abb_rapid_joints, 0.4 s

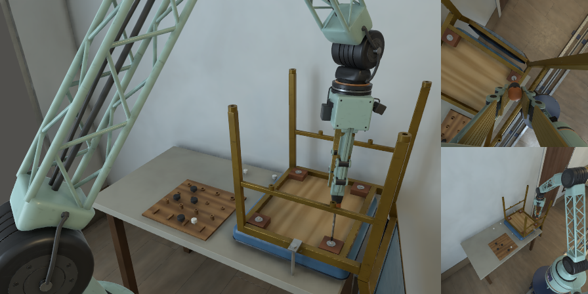R joints 70 32 107 -2 47 43, 254 -650 292, -6 9 -99, -93 37 9, 32. Torso joints 46. Base. Camera -447 -189 803, 87 -20 -44, -25 -97 -6
MoveAbsJ [70.2,32.5,107.3,-2.2,46.5,43.1], vmax, fine, tool0;
g_MoveTo 31.6;
Set_torso [45.6];
Set_base [0.0,0.0,0.0];

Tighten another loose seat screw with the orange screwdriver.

MoveAbsJ [69.9,32.3,107.6,-3.8,46.3,5.3], vmax, fine, tool0;
g_MoveTo 0.0;
Set_base [0.2,0.0,0.0];
